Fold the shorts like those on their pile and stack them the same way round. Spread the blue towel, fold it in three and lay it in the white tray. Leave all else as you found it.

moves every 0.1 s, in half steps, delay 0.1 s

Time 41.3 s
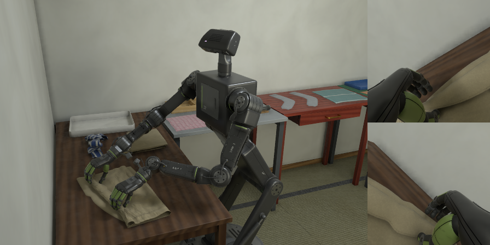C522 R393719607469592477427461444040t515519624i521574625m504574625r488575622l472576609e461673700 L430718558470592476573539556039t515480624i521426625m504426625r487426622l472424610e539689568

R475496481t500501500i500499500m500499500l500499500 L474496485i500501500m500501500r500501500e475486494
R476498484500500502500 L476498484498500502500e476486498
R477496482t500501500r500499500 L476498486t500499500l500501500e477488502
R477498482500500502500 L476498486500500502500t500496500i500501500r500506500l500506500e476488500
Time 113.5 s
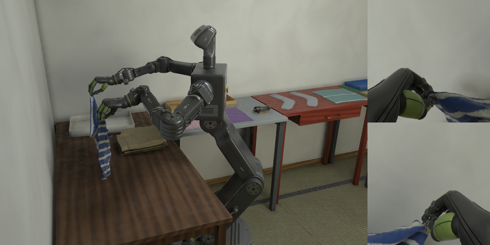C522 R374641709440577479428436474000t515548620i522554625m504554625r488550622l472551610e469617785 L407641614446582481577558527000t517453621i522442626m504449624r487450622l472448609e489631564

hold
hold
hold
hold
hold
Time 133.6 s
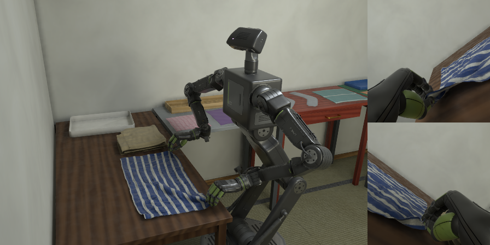C522 R483718687439577478428436474000t515548620i522554625m504554625r488550622l472551610e513654765 L528716562440577478572564526000t516453621i522442626m504449624r487450622l472448609e625653539

R506500499 L511502484498502500500
R507504497 L513502484500502500500
R509506495 L513504484
R509506493 L513506484500502500500
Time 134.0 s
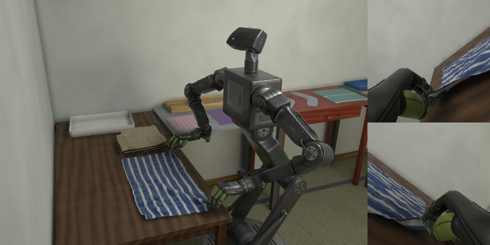C522 R484718687439576478428435474000t515548620i522554625m504554625r488550622l472551610e513655764 L530717558439576479572565525000t516453621i522442626m504449624r487450622l472448609e625649537

R509504493 L513506484
R507504493 L513506486500502498500
R505504495 L510504490
R505504497 L507502493500502500500
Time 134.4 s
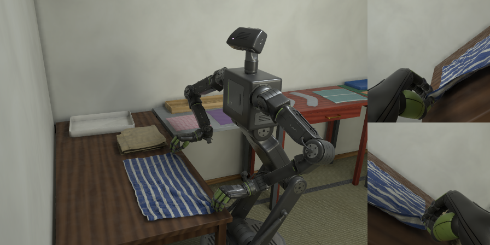C522 R486719685439576478428435474000t515548620i522554625m504554625r488550622l472551610e513657763 L533718555439577480573564524000t516453621i522442626m504448624r487450622l472448609e625646536

L505502495
hold
hold
hold
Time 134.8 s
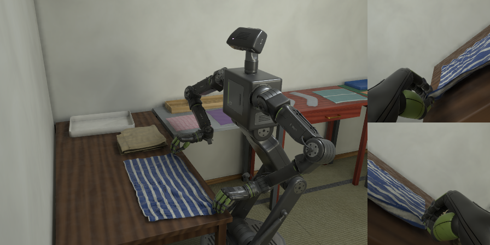C522 R487720685439576478428435474000t515548620i522554625m504554625r488550622l472551610e513658762 L534719553439577481573564523000t516453621i522442626m504448624r487450622l472448609e625645536

hold
hold
L500498502
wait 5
Rt503515493i498487495m500493497r500501500l500501500 Lt502484492i498517493
Rt502505498i498493497m500497498r500503500l500504500 Lt500494498i498511497m501500500r500497500l500497500
R502500500t500490503i499503500m500504500r500510500l500507500 L502498500t499508502i498501499m500494501r500493500l501494500
R502500502t500486503i500506500m500506500r500510500l500510500 Lt499513503i499498499m500492501r500490500l501493500
R502498502t501484504i499505500m500506500l500507500 Lt499514503m500493501l500494500
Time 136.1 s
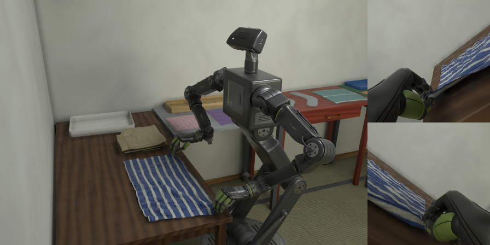C522 R487720685439576478428435474000t515544622i522556625m504556625r488556622l472557610e514658762 L534719554439577481573564523000t515457622i521442626m504445625r487445621l473444609e625645536

Rm500503500 Li500497500l500495500
Rt500495501i499504501m500503501r500503500l501504500 L502498502t500505500i500496500m500496500r500496500l500494500
R502500502m500502500 Lt500502500
R504498503t500497500i500504500m500504500r500504500l500505500 L502498500t500503500i500495500m500496500r500495500l500495500
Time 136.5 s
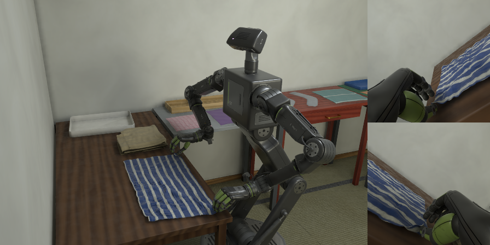C522 R487720685439576478428435474015t515531625i521562625m504562625r488562622l472564610e514658763 L535719554439577481573564523015t515469624i521439625m504438625r487438621l473437609e625645536

R503498505r500503500 L504496501r500497500
R503498505t500495500i500505500m500505500r500505500l500505500 L504496501t500505500i500495500m500495500r500495500l500495500
R503498505 L504498501
R505496505t500495500i500505500m500505500r500505500l500505500 L506498501t500506500i500495500m500495500r500495500l500495500
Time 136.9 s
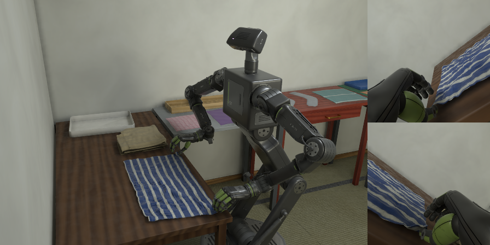C522 R488720686439576478428435474024t515527625i521567625m504566625r488567622l472569610e514658763 L535718554439577481573564523024t515473624i521433625m504433625r487433622l473431609e625644536

R505496505 L506496501l500496500
R507496507500500498500t500497500i500503500m500503500r500503500 L508494503500500498500
R512494510503500494500 L511494504501500494500m500499500r500499500
R518492511504500490500t500498500m500502500r500502500l500501500 L520492503501500492500t501502500i500499500m500498500r500498500l500498500
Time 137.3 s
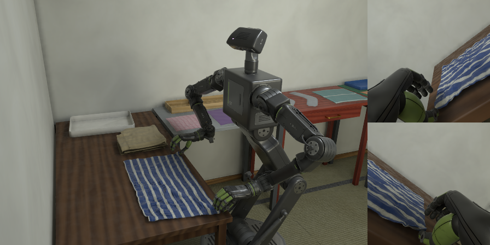C522 R490719687440577479427436474032t515523625i521571625m504571625r487571622l472573610e515657764 L537718554440577481574563523033t514477624i521429625m504429625r487429622l473427609e625643535

R522490514502500490500i500501500 L526488504503500492500
R522488516501500492500t500498500i500501500l500502500 L526486504504500490500i500498500
R518486513503500492500 L519486505502500490500t500501500i500499500
R507484509504498490500 L509484506502504490500
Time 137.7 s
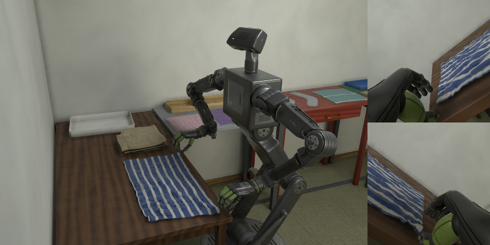C522 R494717690445581480423442473036t515521625i521572625m504572625r487573622l472575610e516653767 L542716555445582483578558525036t515479624i521428625m504428625r487427622l473425609e624636533

R497478506506494489500 L499478504502510488500
R489470502506490487500 L489470506502514486500
R488464500504488487500 L482466509504514487500
R486462500504488487500 L480464511504514487500
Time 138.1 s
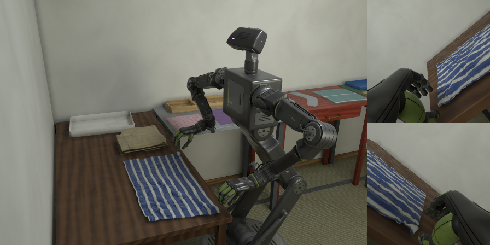C522 R494712691454587481420450466036t515521625i521572625m504572625r487573622l472575610e518646772 L542711557452587488584550519036t515479624i521427625m504428625r487427622l473425609e621626530

R486462498506488489500 L480464513502516486500
R486466498506488489500 L482468513502516486500
R490476498506488487500 L486478510502514488500
R494484499504490490500 L493486505502512490500
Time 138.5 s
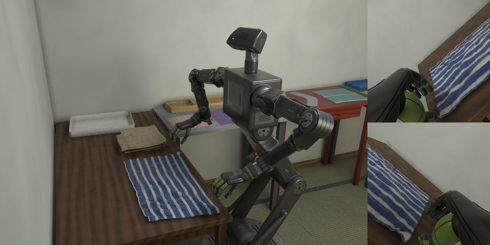C522 R492705691464591482419459457036t515521625i521572625m504572625r487573622l472575610e520636777 L538704559460591495591540510036t515479624i521427625m504428625r487427622l473425609e616615529

R498492500 L498494502
hold
hold
L500498500
